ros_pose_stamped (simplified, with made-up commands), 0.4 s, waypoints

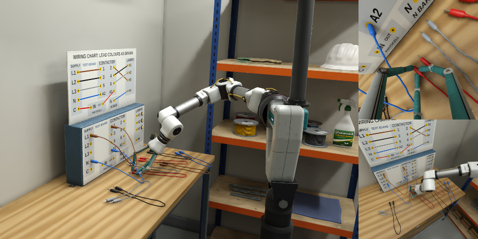R 623 -326 862, 57 5 -82, -81 -7 -58, 14, tips 0 -20 199, 10 2 196, -10 2 196. Base. Camera 269 1229 1525, 10 -97 -24, -99 -11 5
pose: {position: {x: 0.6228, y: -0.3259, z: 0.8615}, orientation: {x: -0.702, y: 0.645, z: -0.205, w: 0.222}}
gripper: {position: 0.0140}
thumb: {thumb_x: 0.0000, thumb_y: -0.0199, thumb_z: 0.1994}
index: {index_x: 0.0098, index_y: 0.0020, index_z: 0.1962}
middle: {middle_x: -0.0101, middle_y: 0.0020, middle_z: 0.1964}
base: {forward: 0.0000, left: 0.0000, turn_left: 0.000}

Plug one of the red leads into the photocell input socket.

pose: {position: {x: 0.6247, y: -0.3415, z: 0.8903}, orientation: {x: -0.691, y: 0.655, z: -0.172, w: 0.252}}
gripper: {position: 0.0000}
thumb: {thumb_x: 0.0000, thumb_y: -0.0195, thumb_z: 0.1991}
index: {index_x: -0.0060, index_y: -0.0007, index_z: 0.1909}
middle: {middle_x: 0.0051, middle_y: 0.0009, middle_z: 0.1915}
base: {forward: 0.0000, left: 0.0004, turn_left: 0.000}
